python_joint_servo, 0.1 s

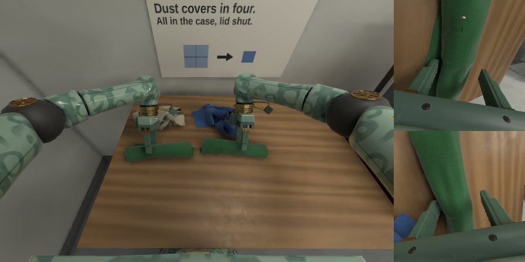R joints 88 20 -102 59 155 -124 -8, 478 -167 40, -60 1 -80, -80 0 60, 66. L joints 85 22 -96 63 153 -128 -3, 465 171 39, -61 0 -79, -79 -1 61, 66. Torso joints 289. Base. Head 0 52. Camera 162 0 517, 62 0 -78, 0 -100 0
right.servo_j([1.534, 0.347, -1.775, 1.022, 2.708, -2.165, -0.147])
right.gripper.move(0.066)
left.servo_j([1.477, 0.391, -1.672, 1.093, 2.675, -2.235, -0.045])
left.gripper.move(0.066)
torso.move(0.289)
base.move(0.000, 0.000, 0.000)
head.move(0.001, 0.901)

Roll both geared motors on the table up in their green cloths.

right.servo_j([1.554, 0.423, -1.747, 1.187, 2.584, -2.057, -0.122])
left.servo_j([1.482, 0.464, -1.636, 1.257, 2.544, -2.134, -0.021])
